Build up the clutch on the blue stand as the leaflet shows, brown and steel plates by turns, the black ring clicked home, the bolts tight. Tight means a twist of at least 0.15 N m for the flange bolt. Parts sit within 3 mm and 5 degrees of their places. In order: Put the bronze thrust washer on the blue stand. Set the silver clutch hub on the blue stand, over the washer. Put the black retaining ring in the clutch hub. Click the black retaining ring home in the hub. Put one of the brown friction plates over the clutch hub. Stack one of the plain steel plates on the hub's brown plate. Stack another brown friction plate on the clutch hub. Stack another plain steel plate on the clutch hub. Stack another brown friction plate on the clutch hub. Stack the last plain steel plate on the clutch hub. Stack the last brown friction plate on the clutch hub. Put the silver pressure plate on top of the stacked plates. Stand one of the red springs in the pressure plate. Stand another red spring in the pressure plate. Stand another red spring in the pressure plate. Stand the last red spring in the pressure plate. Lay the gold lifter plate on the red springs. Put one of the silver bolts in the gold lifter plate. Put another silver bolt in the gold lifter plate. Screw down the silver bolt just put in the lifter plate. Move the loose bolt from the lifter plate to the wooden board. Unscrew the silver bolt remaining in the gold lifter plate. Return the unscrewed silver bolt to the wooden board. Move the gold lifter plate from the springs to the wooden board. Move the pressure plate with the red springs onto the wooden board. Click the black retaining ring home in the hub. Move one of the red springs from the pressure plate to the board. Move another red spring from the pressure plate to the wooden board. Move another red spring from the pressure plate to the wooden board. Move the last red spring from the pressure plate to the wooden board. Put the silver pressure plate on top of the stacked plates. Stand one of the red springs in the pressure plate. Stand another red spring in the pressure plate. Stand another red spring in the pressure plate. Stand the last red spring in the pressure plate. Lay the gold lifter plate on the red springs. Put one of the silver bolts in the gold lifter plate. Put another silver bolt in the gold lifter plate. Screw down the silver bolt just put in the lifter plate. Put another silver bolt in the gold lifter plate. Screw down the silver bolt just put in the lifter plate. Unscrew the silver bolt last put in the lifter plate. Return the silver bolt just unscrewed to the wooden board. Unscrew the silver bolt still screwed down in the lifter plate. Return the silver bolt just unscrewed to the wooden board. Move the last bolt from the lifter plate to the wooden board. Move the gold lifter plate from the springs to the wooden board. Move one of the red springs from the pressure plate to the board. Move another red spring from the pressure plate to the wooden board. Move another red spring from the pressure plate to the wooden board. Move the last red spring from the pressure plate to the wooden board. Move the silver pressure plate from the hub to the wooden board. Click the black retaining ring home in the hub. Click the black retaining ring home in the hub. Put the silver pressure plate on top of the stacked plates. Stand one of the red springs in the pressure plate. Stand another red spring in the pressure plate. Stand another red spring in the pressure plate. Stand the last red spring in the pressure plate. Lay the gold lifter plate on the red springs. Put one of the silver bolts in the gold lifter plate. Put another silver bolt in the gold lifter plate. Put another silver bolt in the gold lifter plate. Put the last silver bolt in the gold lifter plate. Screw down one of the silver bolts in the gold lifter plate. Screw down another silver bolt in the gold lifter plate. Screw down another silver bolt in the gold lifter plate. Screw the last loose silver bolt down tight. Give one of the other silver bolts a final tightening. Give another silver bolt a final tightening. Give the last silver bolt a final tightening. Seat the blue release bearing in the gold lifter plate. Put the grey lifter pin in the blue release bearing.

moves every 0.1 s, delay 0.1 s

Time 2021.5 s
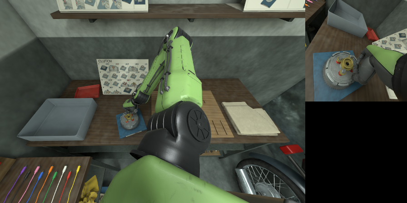C552 R466652342503600495407505537005t518533607i518562608m506543574r490540566e530546355 E434552

R499500499507483501500
R499500499508483499500
R498500499508483498500
R499500499507484498500
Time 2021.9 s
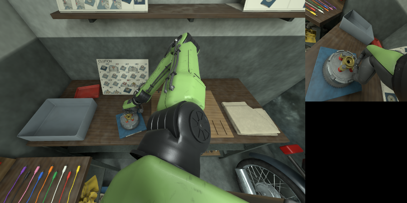C552 R466652342501600505401500512005t518533607i518562608m506543574r490540566e536549354 E434552

R500500499504490499500
hold
hold
Rt499504500i500495500
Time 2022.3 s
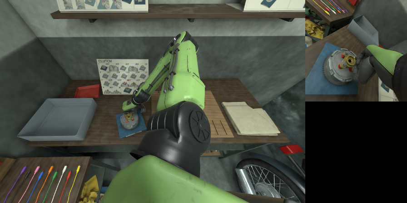C552 R465652342501599512400502497005t518533607i518562608m506543574r490540566e534548354 E434552

Rt499505500
Rt500504500i501494500
Rt500499500i500494500
Rt501497499i501494499
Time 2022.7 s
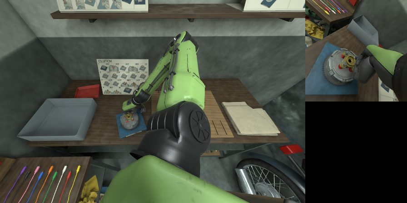C552 R465652342501599511400502497000t517536607i519557608m506543574r490540566e534548354 E434552

Rt500500498i500497498r500500499
Rt501504497i501496496m500500497r500500497
Ri501496496
R501499500500501500500t500506498i501493496m500500497r500500497
